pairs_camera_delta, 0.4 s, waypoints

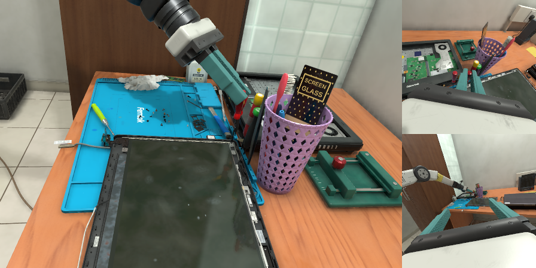R -547 -33 91, 82 -15 55, 55 50 -67, 110. L 69 -71 548, 65 76 9, -40 43 -81, 11. Camera 343, 12 -83 -54

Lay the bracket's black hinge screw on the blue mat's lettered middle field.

R: position x=+0 y=+0 z=+0 rotation rx=+0.0 ry=+0.0 rz=+0.0 | L: position x=-2 y=+4 z=+1 rotation rx=+2.3 ry=-14.0 rz=-8.6 grip=-11
